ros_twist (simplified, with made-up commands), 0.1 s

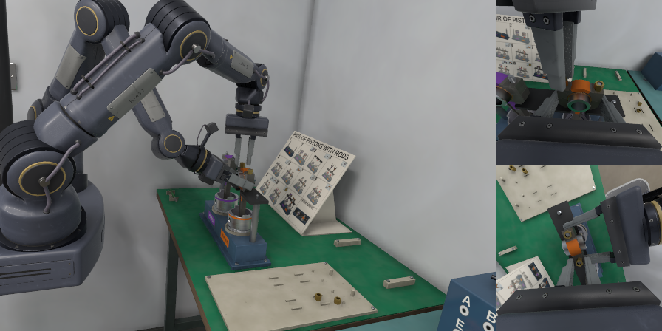R 531 -26 244, 0 0 -100, -95 30 0, 20. L 524 -54 195, 91 -2 -42, -2 -100 0, 74. Base. Camera 152 -910 484, 39 88 -25, 92 -38 10

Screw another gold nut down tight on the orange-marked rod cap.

right_twist: {linear: {x: 0.000, y: 0.000, z: 0.000}, angular: {x: 0.00, y: 0.01, z: 2.15}}
right_gripper: {position: 0.020}
left_twist: {linear: {x: 0.000, y: 0.000, z: 0.000}, angular: {x: 0.00, y: 0.00, z: 0.00}}
left_gripper: {position: 0.064}
cmd_vel: {linear: {x: 0.000, y: 0.000}, angular: {z: 0.00}}
